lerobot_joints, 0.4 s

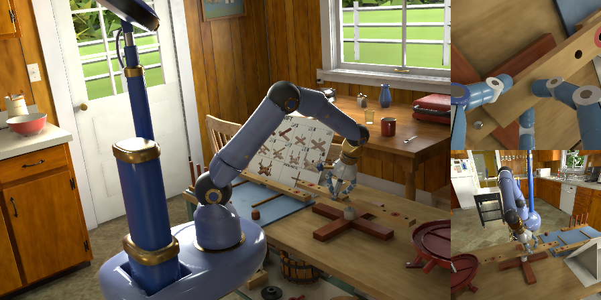R joints 35 37 23 96 11 56 -53, 529 -49 900, 0 40 -91, 86 47 21, 29, tips 0 -25 147, 13 8 143, -23 15 147. Torso joints 497. Base. Camera -651 -1132 1617, 53 79 -31, 80 -59 -11
{"j1.pos": 34.8, "j2.pos": 36.8, "j3.pos": 23.3, "j4.pos": 95.9, "j5.pos": 11.2, "j6.pos": 56.2, "j7.pos": -52.8, "grip.pos": 20, "thumb_x.pos": 0.0, "thumb_y.pos": -24.8, "thumb_z.pos": 146.6, "index_x.pos": 13.0, "index_y.pos": 8.0, "index_z.pos": 143.3, "middle_x.pos": -23.2, "middle_y.pos": 14.7, "middle_z.pos": 146.8, "t1.pos": 496.9, "forward.pos": 0.0, "left.pos": 0.0, "turn_left.pos": 0.0}

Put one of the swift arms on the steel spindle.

{"j1.pos": 34.6, "j2.pos": 37.7, "j3.pos": 23.1, "j4.pos": 96.4, "j5.pos": 10.9, "j6.pos": 54.7, "j7.pos": -53.1, "grip.pos": 10, "thumb_x.pos": -1.0, "thumb_y.pos": -7.9, "thumb_z.pos": 139.5, "index_x.pos": 14.1, "index_y.pos": 8.8, "index_z.pos": 144.3, "middle_x.pos": -6.4, "middle_y.pos": -6.8, "middle_z.pos": 135.6, "t1.pos": 496.9, "forward.pos": 0.1, "left.pos": -0.1, "turn_left.pos": 0.0}
